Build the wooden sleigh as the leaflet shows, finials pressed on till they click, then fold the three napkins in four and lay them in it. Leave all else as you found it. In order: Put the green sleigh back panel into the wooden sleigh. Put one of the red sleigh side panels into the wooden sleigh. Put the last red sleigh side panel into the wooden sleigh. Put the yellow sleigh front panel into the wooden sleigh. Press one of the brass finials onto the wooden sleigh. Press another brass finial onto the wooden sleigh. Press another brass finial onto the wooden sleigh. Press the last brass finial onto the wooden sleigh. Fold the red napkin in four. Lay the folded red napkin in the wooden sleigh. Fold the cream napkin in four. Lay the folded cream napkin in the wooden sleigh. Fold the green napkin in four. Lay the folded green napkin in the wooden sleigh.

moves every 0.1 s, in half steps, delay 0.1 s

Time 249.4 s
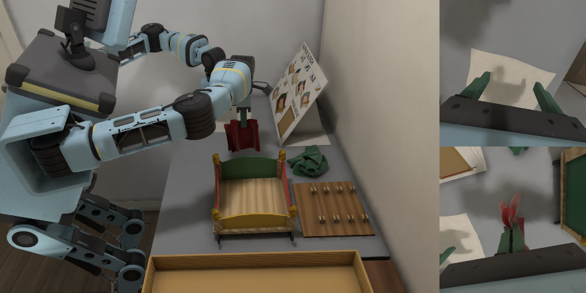C535 R507654503500600501499501400003e474601433 L484666554500600500400500501090e422602599

R501500501
hold
hold
hold
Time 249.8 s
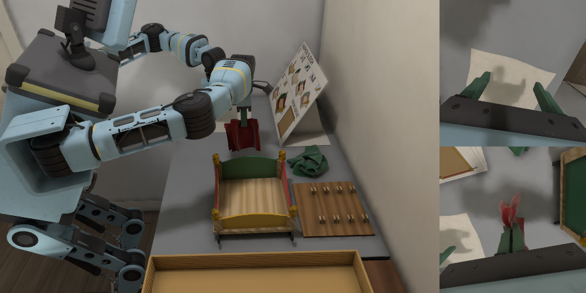C535 R507654503500600501499501400003e474601433 L484666554500600500400500501090e422602599

hold
hold
hold
hold
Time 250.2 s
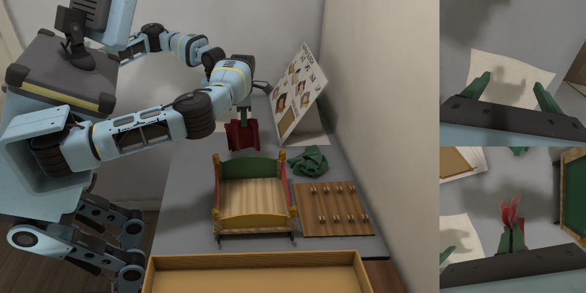C535 R507654503500600501499501400003e474601433 L484666554500600500400500501090e422602599

hold
R500488497
R498476493
R500460489
R501448484
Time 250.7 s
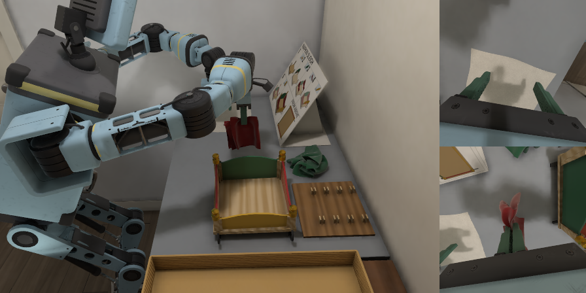C535 R507649502500600501499501400003e474599432 L484666554500600500400500501090e422602599

R503440480499502501500
R501440473
R500446466
R501452456
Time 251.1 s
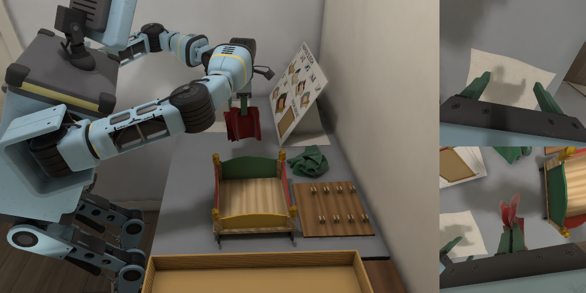C535 R507637496500600500498500400003e474593427 L484666554500600500400500501090e422602599

R502460449
R501466445500500500500
R501470442
R502474441503500500500
